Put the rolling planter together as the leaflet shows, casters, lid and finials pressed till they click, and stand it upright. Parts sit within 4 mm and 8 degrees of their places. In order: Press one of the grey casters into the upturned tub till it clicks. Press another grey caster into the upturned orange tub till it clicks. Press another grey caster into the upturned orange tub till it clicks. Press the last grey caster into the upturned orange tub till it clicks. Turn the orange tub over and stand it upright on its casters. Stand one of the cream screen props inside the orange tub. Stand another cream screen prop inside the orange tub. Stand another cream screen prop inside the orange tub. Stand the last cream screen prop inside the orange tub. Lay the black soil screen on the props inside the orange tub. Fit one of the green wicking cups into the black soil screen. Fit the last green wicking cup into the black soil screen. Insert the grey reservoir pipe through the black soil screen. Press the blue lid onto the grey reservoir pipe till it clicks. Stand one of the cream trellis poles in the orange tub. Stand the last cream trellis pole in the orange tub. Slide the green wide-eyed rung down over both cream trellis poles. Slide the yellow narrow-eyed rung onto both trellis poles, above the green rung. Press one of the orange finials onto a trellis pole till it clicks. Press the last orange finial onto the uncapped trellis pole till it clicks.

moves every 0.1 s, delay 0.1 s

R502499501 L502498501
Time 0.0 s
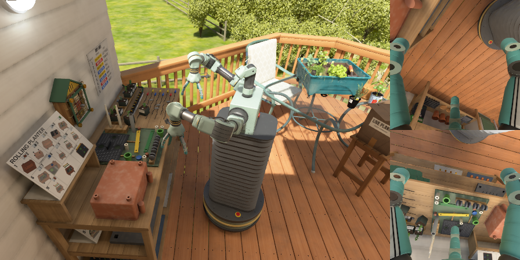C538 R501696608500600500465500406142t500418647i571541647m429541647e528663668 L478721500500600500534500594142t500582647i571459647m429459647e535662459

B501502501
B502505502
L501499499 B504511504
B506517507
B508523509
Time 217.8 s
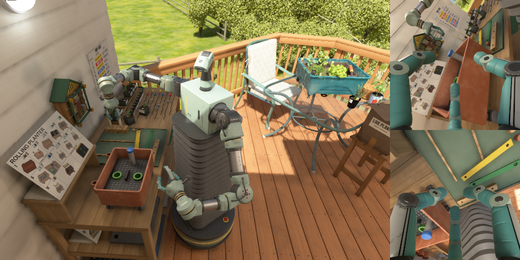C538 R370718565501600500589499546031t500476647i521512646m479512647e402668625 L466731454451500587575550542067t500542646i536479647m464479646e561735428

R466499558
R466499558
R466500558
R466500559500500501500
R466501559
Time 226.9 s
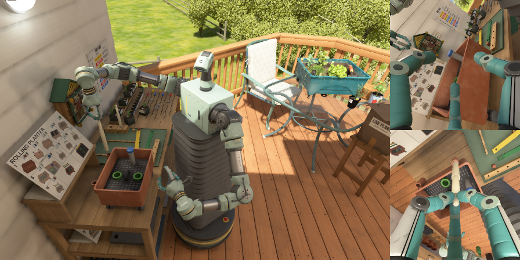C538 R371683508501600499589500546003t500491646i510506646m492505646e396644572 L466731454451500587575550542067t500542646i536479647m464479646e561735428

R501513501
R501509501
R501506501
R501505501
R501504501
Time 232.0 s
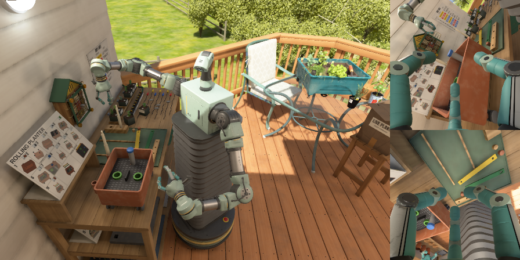C538 R359697582501600499589500546032t500477646i521512647m479512647e408658632 L466731454451500587575550542067t500542646i536479647m464479646e561735428

R492509566
R492511566
R492516565
R492521562501500501500
R493531556
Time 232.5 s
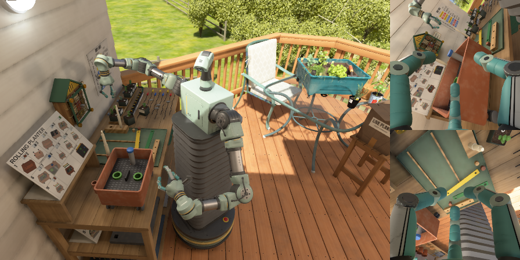C538 R355702608501600499589500546032t500477646i521512647m479512647e414662641 L466731454451500587575550542067t500542646i536479647m464479646e561735428

R495539548
R497544534
R498544521
R500539511
R501531505
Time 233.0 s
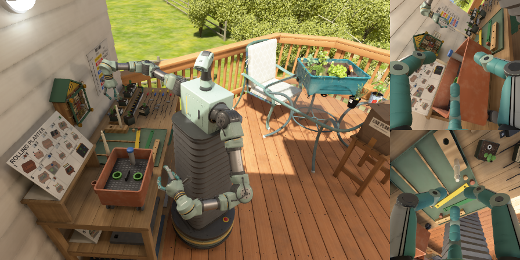C538 R352719627501600499589499546032t500477646i521512647m479512647e419669647 L466731455451500587575550542067t500542646i536479647m464479646e561735428

R502519502
hold
R502501500
hold
hold
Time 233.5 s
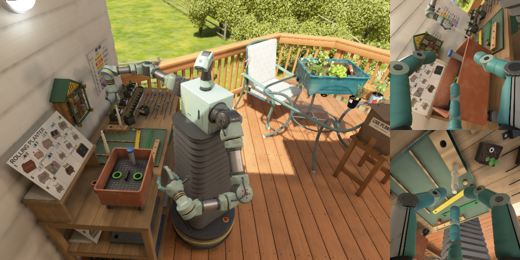C538 R352728628500600500589500546032t500477646i521512647m479512647e420671648 L466731455451500587575550542067t500542646i536479647m464479646e561735428

hold
R502498499
R502498498
R502497498
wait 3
R502506500
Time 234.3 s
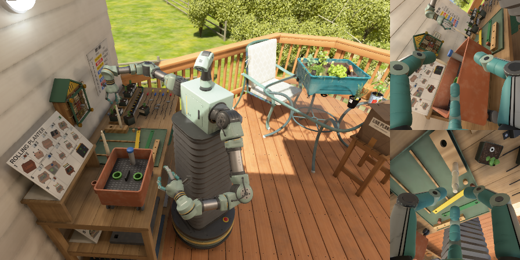C538 R352728628500600500589500546032t500477646i521512647m479512647e420670648 L466731454451500587575550542067t500542646i536479647m464479646e561735428

R502515500501500501500
R502520500
R502520500t500503500i496498500m504498500
R502515500t500504500i496497500
R502510500t500504500i496497500m504498500
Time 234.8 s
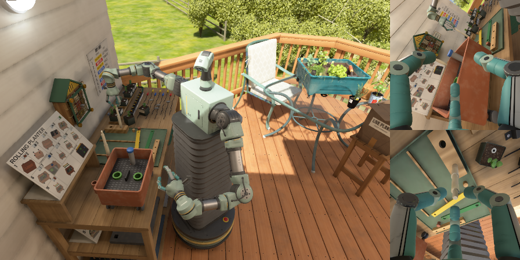C538 R352735628500600501589500546028t500478646i519511647m481511647e420672648 L466731455451500587575550542067t500542646i536479647m464479646e561735428

Rt500504501i495497500m504498500
Rt500504500i495498500m504498500
Rt500505500i495498500m504497500
Rt500505500i495497500m504497500
Rt500505500i495497500m505497500
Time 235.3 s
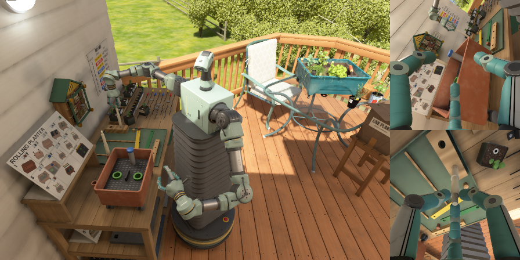C538 R352737628500600500589500546014t500485646i513508647m487508647e420672648 L466731454451500587575550542067t500542646i536479647m464479646e561735428

Rt500505500i495497500m505498500
Rt500505500i495497500m505497500
Rt500503498i494497497m505497497
Rt500510494i485491490m514492491
Rt500517489i478487482m522487483
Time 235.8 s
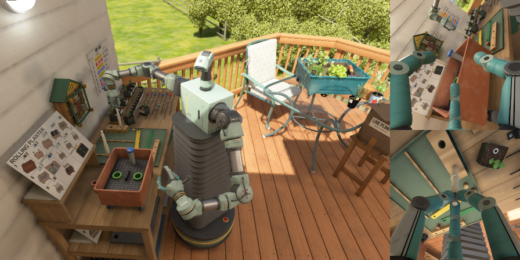C538 R352737628500600500589500546006t500489647i509506648m490506648e420672648 L466731454451500587575550542067t500542646i536479647m464479646e561735428

R501495499t500519488i477486481m524487482
R501489499t500518489i477487482m523488483
R502480499
R502471500
R502460500
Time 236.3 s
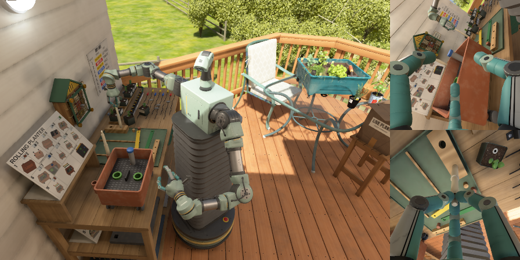C538 R352734628500600500589500546004t500490646i508505646m491505646e420672648 L466731455451500587575550542067t500542646i536479647m464479646e561735428

R503451499
R504442495500499500500
R507437491500498500500
R512436483
R517439475500498500500
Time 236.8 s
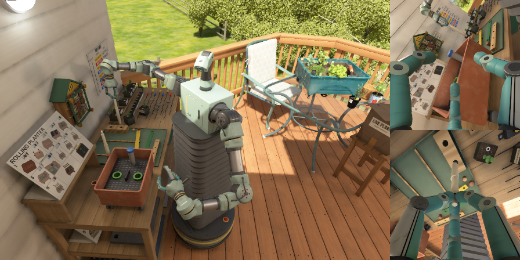C538 R353714627499600500588501547004t500490646i508505646m491505646e420669647 L466731455451500587575550542067t500542646i536479647m464479646e561735428

R521445465500498499500
R523453456500498499500e493477489
R525461449500498499500e492474488
R525467444500498500500e493472487
R526473441500498500500e490473483
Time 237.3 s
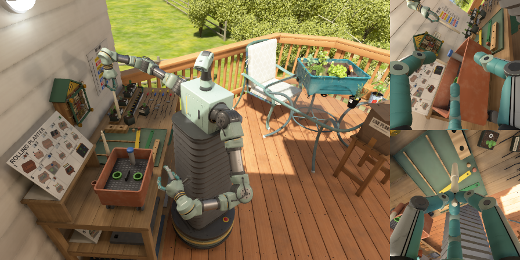C538 R362690609499600500587501549004t500490646i508505646m491505646e416659643 L466731454451500587575550542067t500542646i536479647m464479646e561735428

R525479440500498499500e487476479
R523482438500498499500e484477474
R522485437500498499500
R520488436500498500500
R520490435499498500500
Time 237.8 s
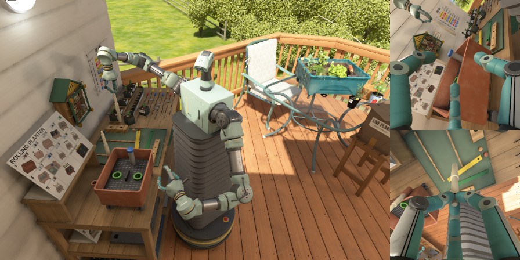C538 R371682583500600501585500552004t500490646i508505646m491505646e410649633 L466731454451500587575550542067t500542646i536479647m464479646e561735428

R519491435499498500500
R518492435499498500500
R516493434499498500500
R515494434499498500500
R514495434499498500500
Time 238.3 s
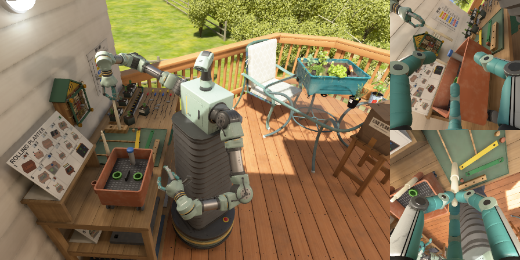C538 R378679557499600501584500554004t500490646i508505646m491505646e403645618 L466731454451500587575550542067t500542646i536479647m464479646e561735428

R513495434499498500500
R512496434500498500500
R510496433500498500500
R509497433499498500500t500517490i478486483m524489483
R508497433499498500500
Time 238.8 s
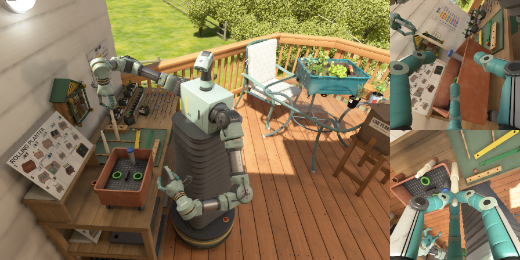C538 R383678525500600501582500557004t500490646i508505646m491505646e397640587 L466731454451500587575550542067t500542646i536479647m464479646e561735428

R506497433499498500500
R505497434499498500500
R503498434499498501500
R501498435499498501500
R499499439500498501500
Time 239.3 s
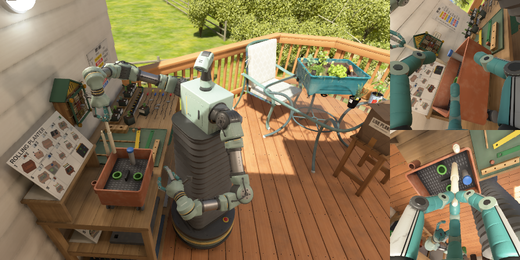C538 R385677495500600500580500560004t500490646i508504646m491505646e401637558 L466731454451500587575550542067t500542646i536479647m464479646e561735428

R496499446500498500500
R494499455
R492498465499499501500
R493498477
R496498490499499501500
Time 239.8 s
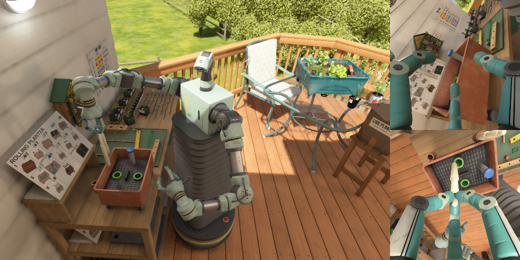C538 R383677473500600501579499561004t500490646i508504646m491505646e412637534 L466732454451500587575550543067t500542646i536479647m464479646e561735428

hold
hold
hold
hold
hold
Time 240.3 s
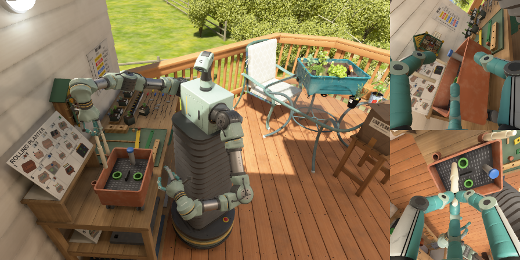C538 R382677471500600500579500562004t500490646i508504646m491505646e413637532 L466731454451500587575550542067t500542646i536479647m464479646e561735428

hold
R502500503
R502500505
R501500506
hold
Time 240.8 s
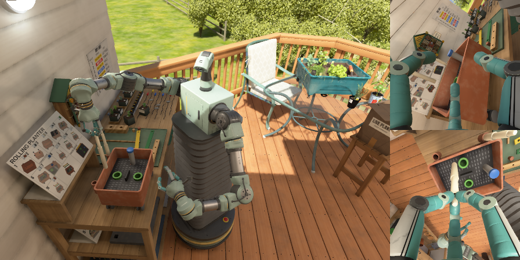C538 R382677471500600500578500562004t500490646i508504646m491505646e413637532 L466731454451500587575550543067t500542646i536479647m464479646e561735428

hold
hold
Ri477488483m524488482
hold
B502503498
B508511492
